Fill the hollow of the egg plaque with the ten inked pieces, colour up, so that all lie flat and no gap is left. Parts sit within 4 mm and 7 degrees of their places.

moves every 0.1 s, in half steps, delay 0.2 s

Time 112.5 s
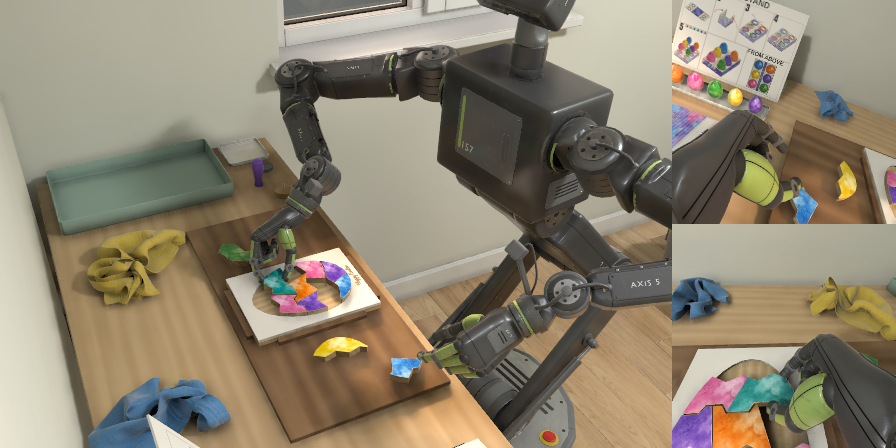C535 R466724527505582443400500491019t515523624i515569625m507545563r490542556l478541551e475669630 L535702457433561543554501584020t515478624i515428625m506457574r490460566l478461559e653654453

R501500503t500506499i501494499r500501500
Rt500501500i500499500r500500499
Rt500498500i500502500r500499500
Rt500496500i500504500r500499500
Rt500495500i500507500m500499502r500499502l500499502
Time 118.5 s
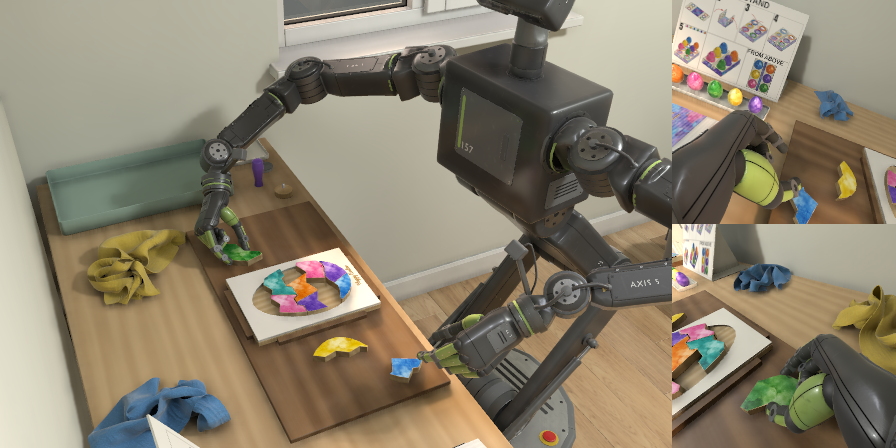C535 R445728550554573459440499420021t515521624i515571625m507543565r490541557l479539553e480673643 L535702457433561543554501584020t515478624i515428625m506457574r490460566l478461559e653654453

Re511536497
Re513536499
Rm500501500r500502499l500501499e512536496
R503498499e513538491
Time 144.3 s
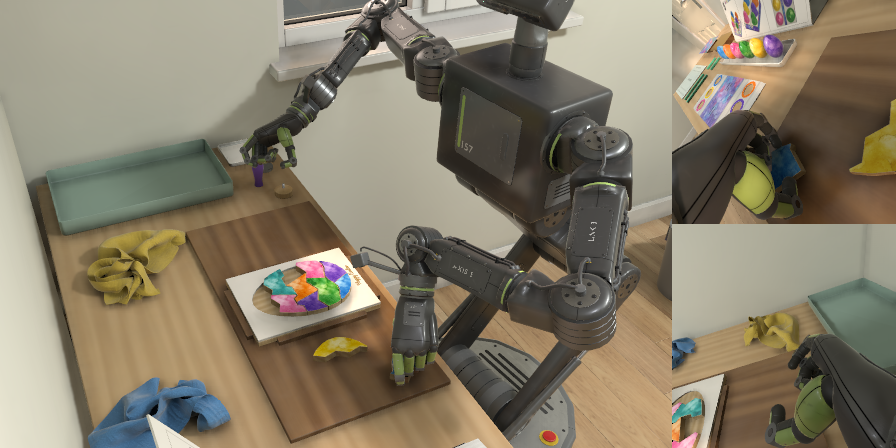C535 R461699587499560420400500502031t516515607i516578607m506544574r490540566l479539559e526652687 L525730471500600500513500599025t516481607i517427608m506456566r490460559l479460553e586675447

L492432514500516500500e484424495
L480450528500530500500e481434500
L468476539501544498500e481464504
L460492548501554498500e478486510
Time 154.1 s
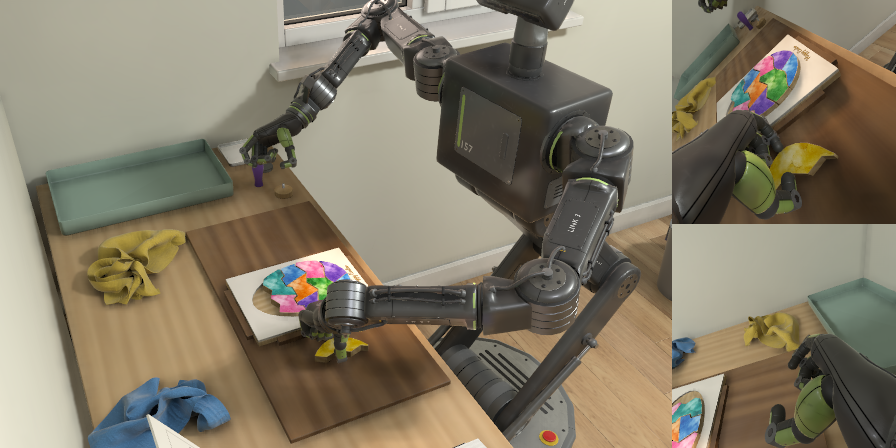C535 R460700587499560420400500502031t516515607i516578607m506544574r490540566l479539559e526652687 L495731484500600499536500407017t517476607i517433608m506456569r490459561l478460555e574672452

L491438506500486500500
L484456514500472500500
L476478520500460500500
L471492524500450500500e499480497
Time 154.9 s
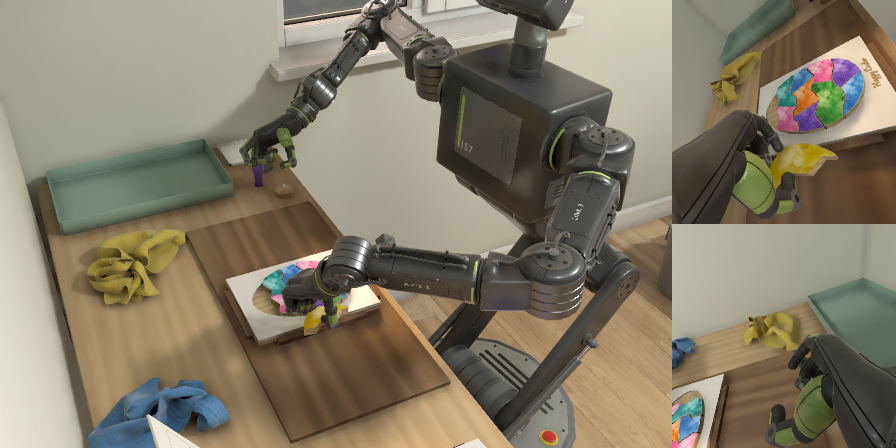C535 R460700587499560420400500502031t516515607i516578607m506544574r490540566l479539559e526652687 L486718490500600499573499432017t517476607i517433608m506456569r490459561l478460555e573663450

L469498528502444501500t500496498i501505498r500499499l501500499
L469498528500444500500m500499498r500499498
L465498530500444500500
L464498527501442503500
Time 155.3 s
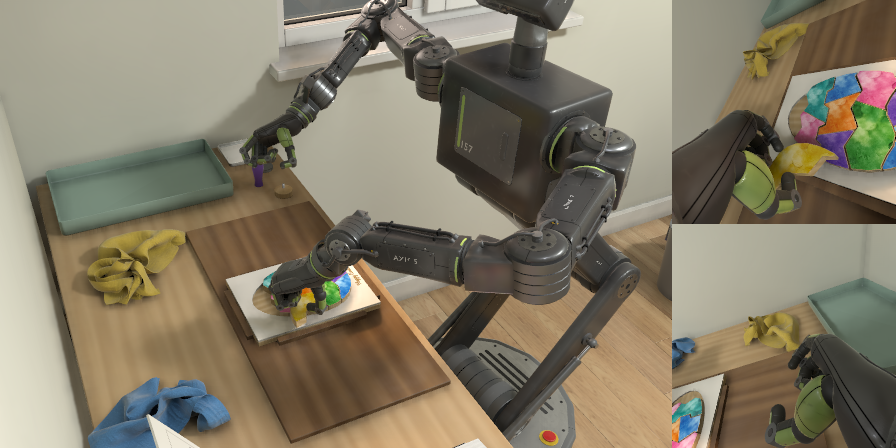C535 R460700587499560420400500502031t516515607i516578607m506544574r490540566l479539559e526652687 L478718497500600499594500467016t517476607i517432608m506456568r490458560l479460554e569658453

L464498527501442503500t500498499i501504499e451494540
L466500528499442502500m500501501r499500500
L466504528499444502500r499500501
L470512526499448502500t500497499i501505498
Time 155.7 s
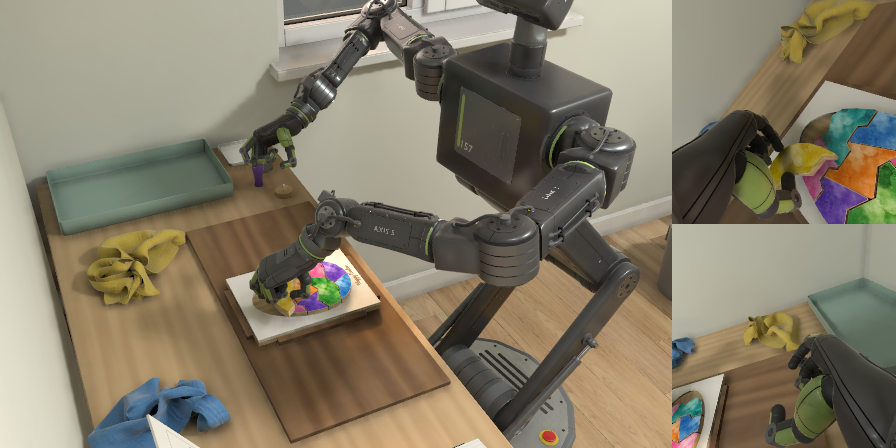C535 R461700587499560420400500502031t516515607i516578607m506544574r490540566l479539559e526652687 L470718503499600500600501508017t517476607i517432608m506455566r490458559l479460554e559657460

L473514521500454500500i500505498
L480512516500466500500t500498499i500504498
L489506510501478503500l500500501
L498502503
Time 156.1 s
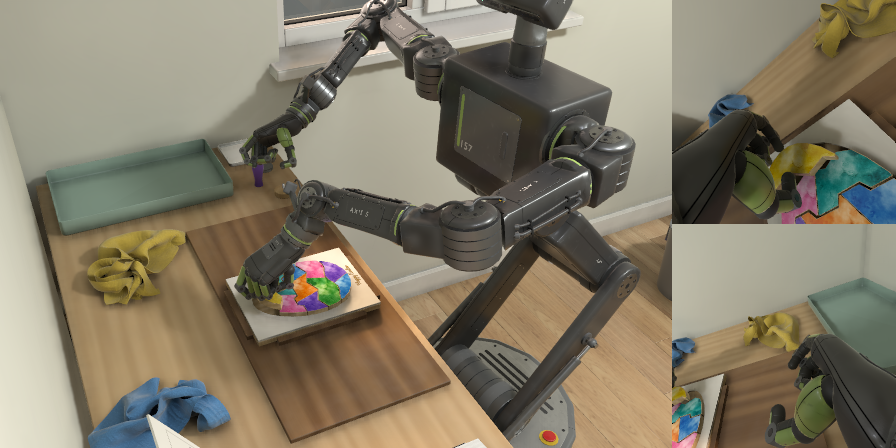C535 R460700587499560420400500502031t516515607i516578607m506544574r490540566l479539559e526652687 L463721508500600499590501543016t517476607i517433609m506456567r490458560l479460554e548659471

L502500501500498500500
hold
hold
hold
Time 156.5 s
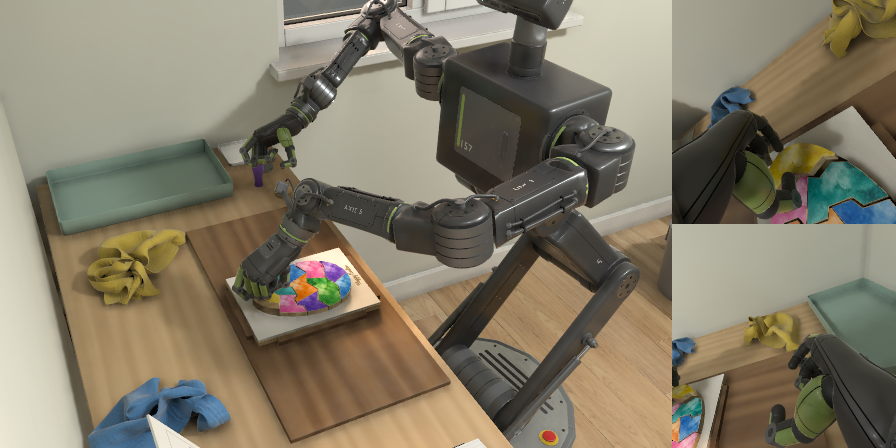C535 R461700587499560420400500502031t516515607i516578607m506544574r490540566l479539559e526652687 L462722509499600499587501549016t517476607i517432608m506456567r490458560l478460555e545660475

L502500501501502503500
L502504501502502504500
L502506501504502505500
L502504501504504505500
L502504501e501500498
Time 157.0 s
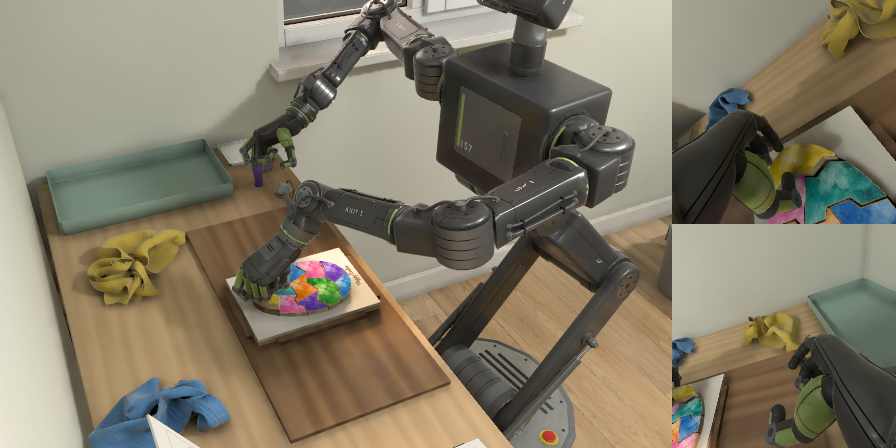C535 R460700587499560420400500502031t516515607i516578607m506544574r490540566l479539559e526652687 L462723509497600501587502548016t517476607i517432608m506456567r490458560l478460555e546661475

L502508501e499496502
L503508502e498502503
L506508501
L504506500
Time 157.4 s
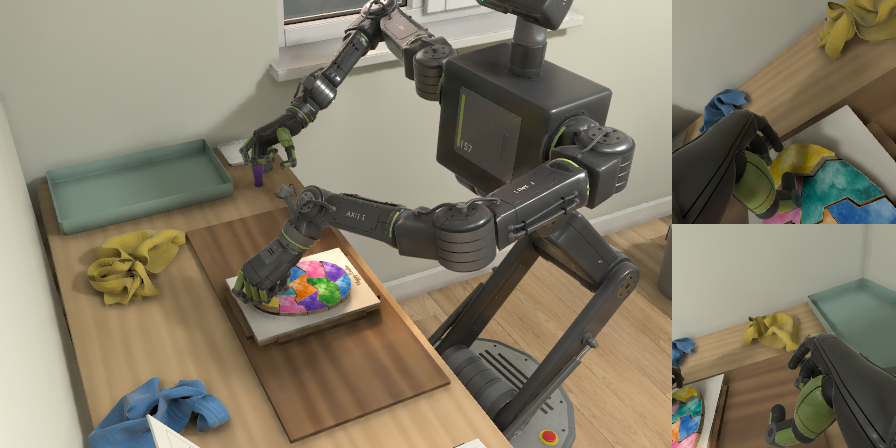C535 R460700587499560420400500502031t516515607i516578607m506544574r490540566l479539559e526652687 L462725510496600502588503547016t517476607i517432608m506456567r490458560l478460555e546661474

L503506499
L503502499
hold
L503498499
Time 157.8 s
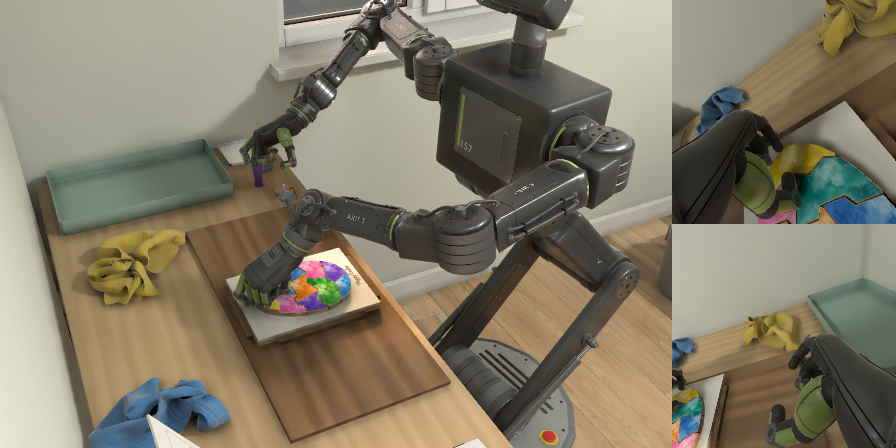C535 R460700587499560420400500502031t516515607i516578607m506544574r490540566l479539559e526652687 L462726510496600502588503547016t517476607i517432608m506456567r490458560l478460555e546663474

Lt499498499
Lt500499500i500501500
Lt500501500i500499500
Lt500504500i500497500
Lt499506500i499494500
Lt499504500i499494500m500500503r500500502l500500502
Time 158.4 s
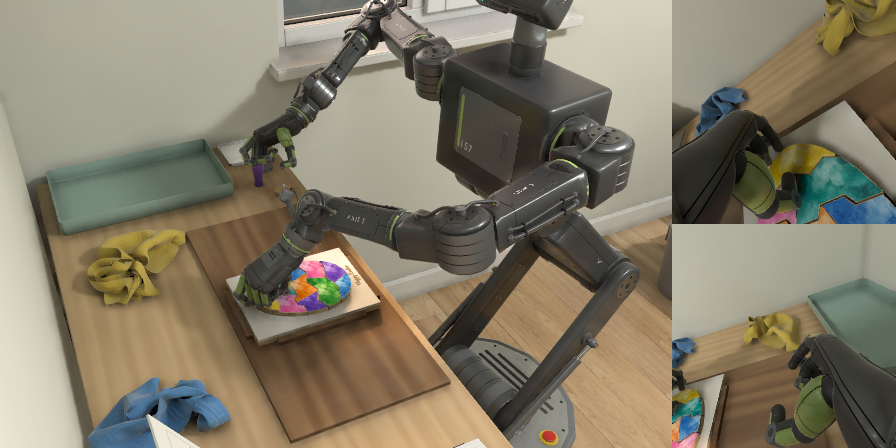C535 R460700587499560420400500502031t516515607i516578607m506544574r490540566l479539559e526652687 L462727510496600502588503547017t517476607i517432608m506456567r490458560l478460555e546663474

Lm500500505r500502503
Lt500500499i500499499m500500505r500502503
Li500500499r500501503l500500502
Lm500500502
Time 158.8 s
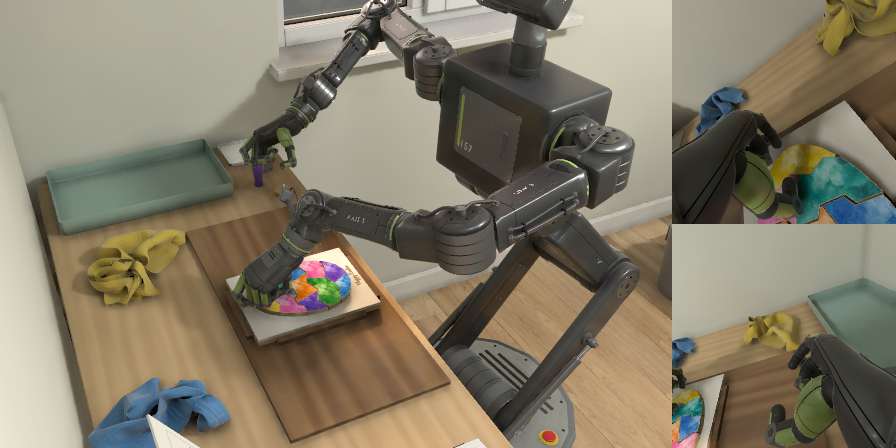C535 R460700587499560420400500502031t516515607i516578607m506544574r490540566l479539559e526652687 L462727510496600502588503547025t516481607i516426608m506457570r490459562l478460556e546663474

Lr500500502
Lm500500501l501500501
hold
L503492499l501501501
L503456499
L504412498
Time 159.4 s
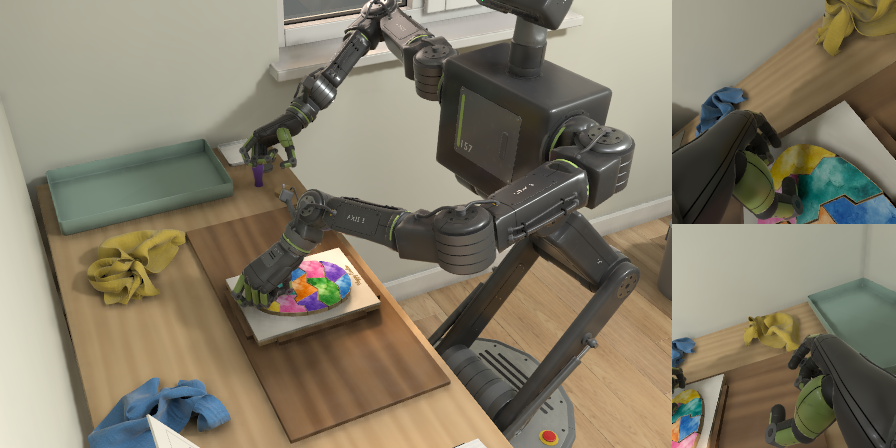C535 R460700587499560420400500502031t516515607i516578607m506544574r490540566l479539559e526652687 L462727510496600502588503547025t516481606i516426608m506457574r490460566l478460559e546663474

L513380494503500502500e512434481
L526372488510500504500t499505503i499494503e530432464
L547408478518502509500t499510511i498486515e549462444
L570456468524502510500t499513517i499488517
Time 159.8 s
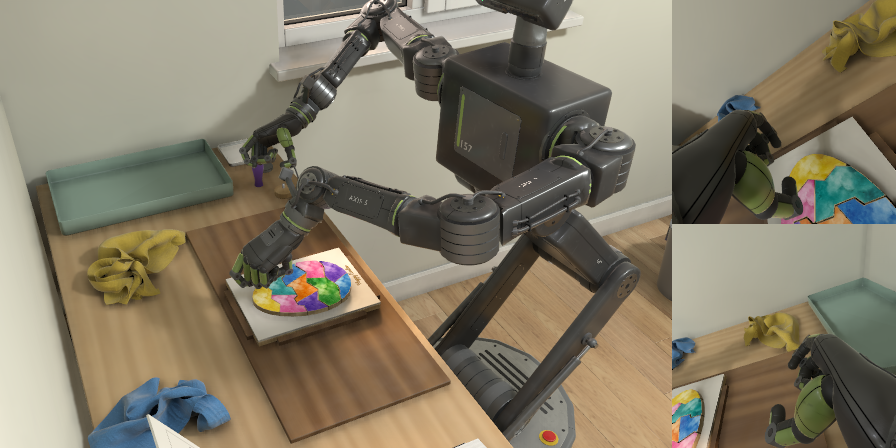C535 R460700587499560420400500502031t516515607i516578607m506544574r490540566l479539559e526652687 L463711510495600503588503547025t516481606i516426607m506457574r490460566l479461559e548655471

L584486460529502514500t500510513
L590498458534502517500t501506506i501497503
L593502457535500515500t500502502
L593502457535500515500t501502501i500498500e634534440
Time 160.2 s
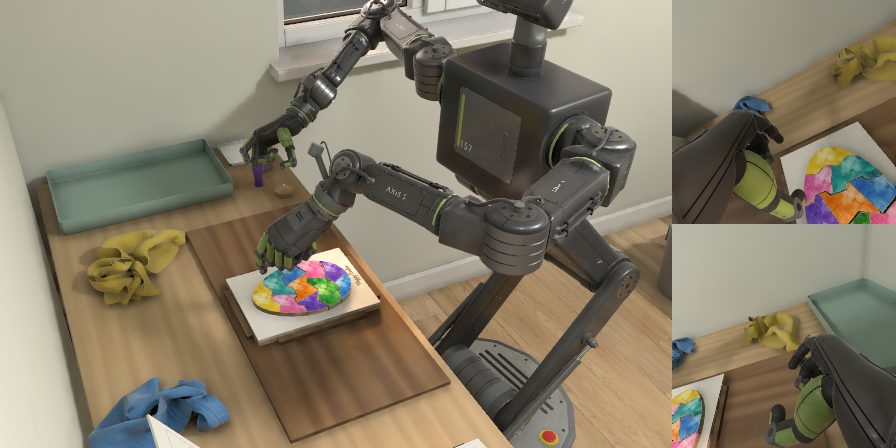C535 R461700587499560420400500502031t516515607i516578607m506544574r490540566l479539559e526652687 L476698504487597519589503546046t516494623i515411625m506457574r490460566l479461559e563652456

L592502459534502517500e643526453
L592504459534502517500t499501499
L592506459535502515500
L590508458535502515500t499500500
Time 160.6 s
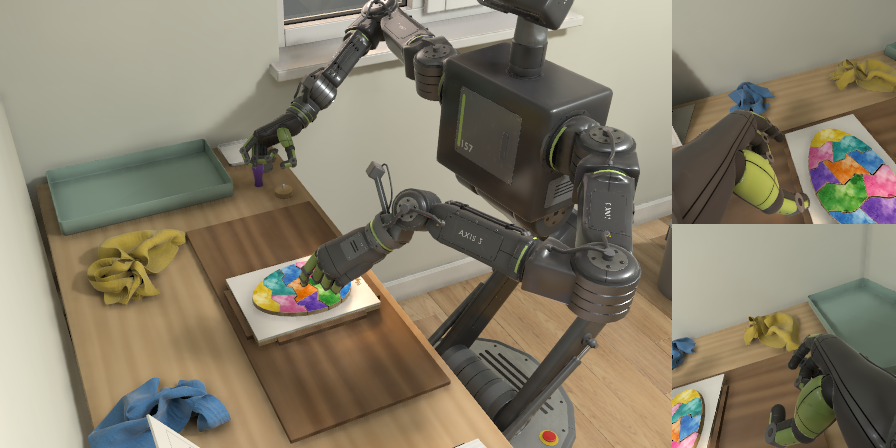C535 R461700587499560420400500502031t516515607i516578607m506544574r490540566l479539559e526652687 L495698496475587542589503546050t517497625i515409625m506457574r490460566l479461559e592659443

L584516460531502515500
L573520466528502513500
L554518475522500509500
L532510482513500506500
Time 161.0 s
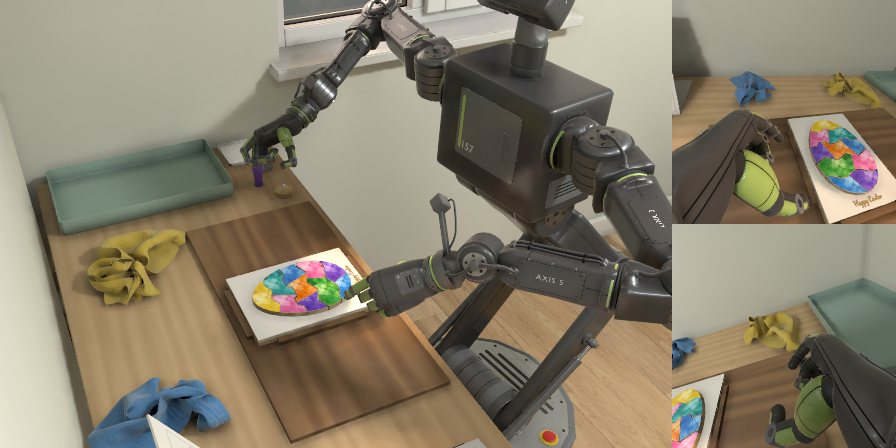C535 R461699587499560420400500502031t516515607i516578607m506544574r490540566l479539559e526652687 L514700488467571562589502546050t515498624i515409625m506457574r490460566l479461559e623662442

L514504492505500503500
L502500497502500501500
hold
hold
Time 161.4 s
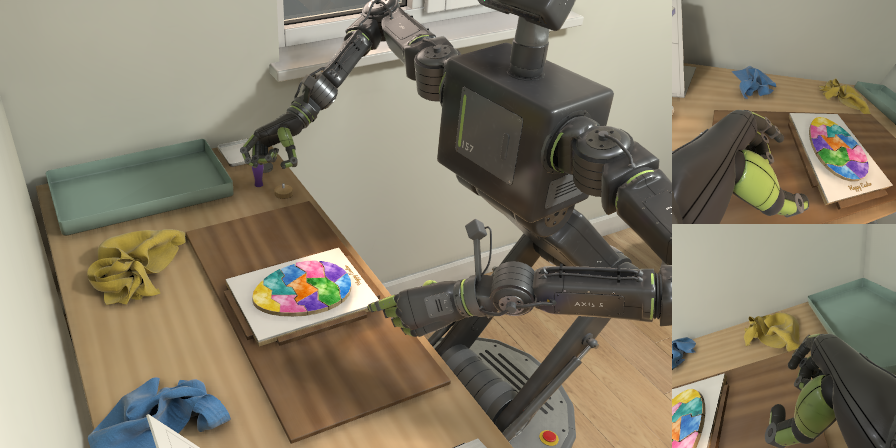C535 R461699587499560420400500502031t516515607i516578607m506544574r490540566l479539559e526652687 L522702484463562569589502546050t515497625i515409625m506457574r490460566l479461559e634661444

hold
hold
L500500500
hold
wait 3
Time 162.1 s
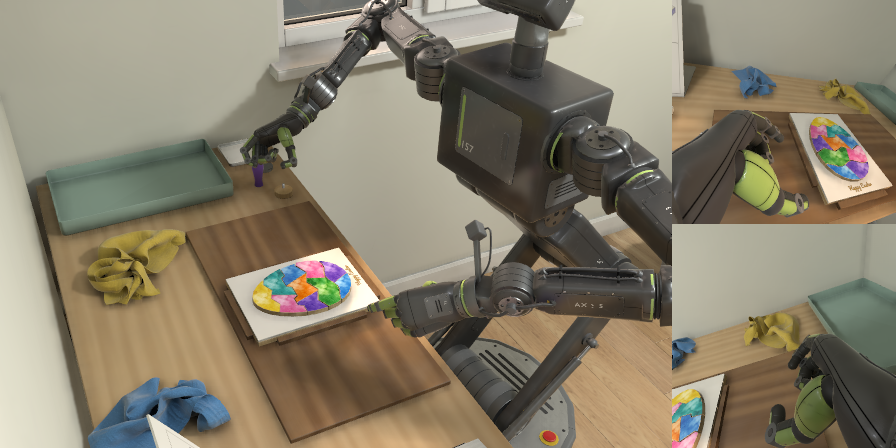C535 R461699587499560420400500502031t516515607i516578607m506544574r490540566l479539559e526652687 L522702484463562570589501546050t515497625i515409625m506457574r490460566l479461559e634661444

hold
L498498499
hold
hold
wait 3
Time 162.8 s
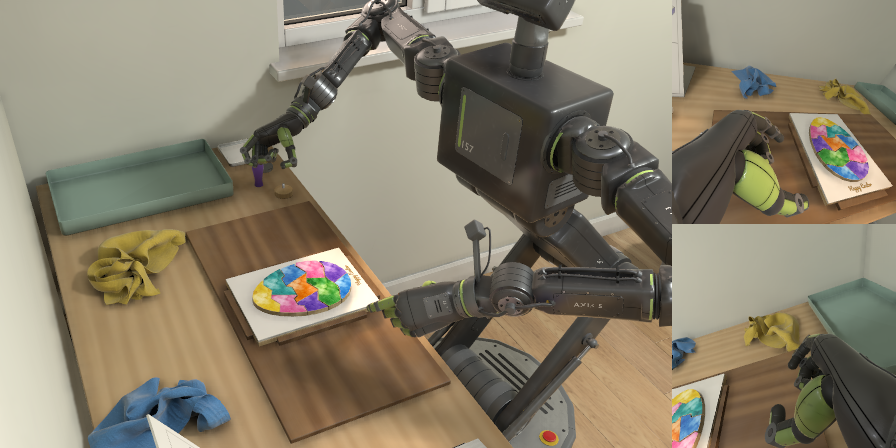C535 R461699587499560420400500502031t516515607i516578607m506544574r490540566l479539559e526652687 L521702484463562570589501546050t515497625i515409625m506457574r490460566l479461559e634661444

hold
hold
hold
hold
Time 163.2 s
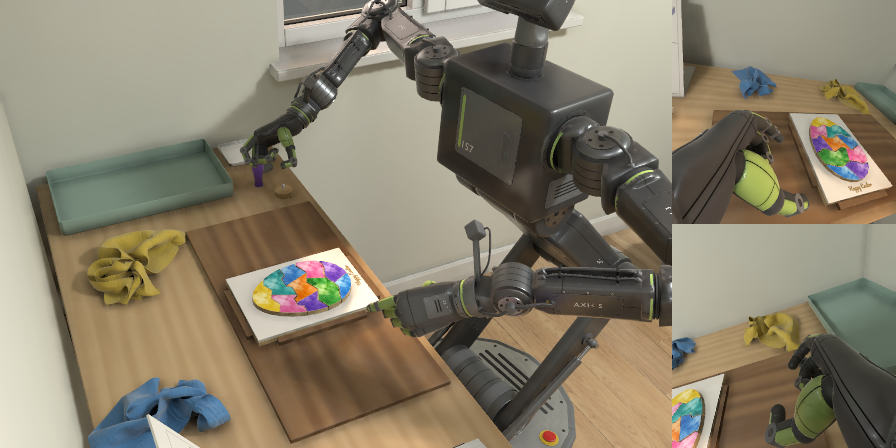C535 R461699587499560420400500502031t516515607i516578607m506544574r490540566l479539559e526652687 L521702484463562570589501546050t515497625i515409625m506457574r490460566l479461559e634661444

hold
hold
L500500500
done
